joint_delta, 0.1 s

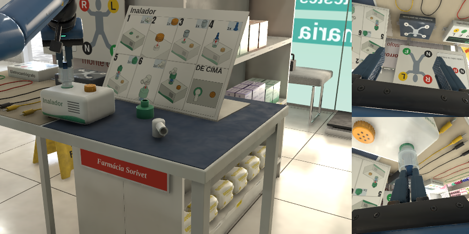R joints -7 -5 115 16 -79 -28, 498 -104 146, 47 34 -82, -59 81 0, 10. L joints -17 20 113 0 -98 0, 601 54 295, 55 -17 -82, 29 96 0, 94. Torso joints 805. Camera -388 -746 349, 89 34 -32, 35 -94 0

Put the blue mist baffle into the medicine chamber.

R500500498501502499514 L500501499500500500500
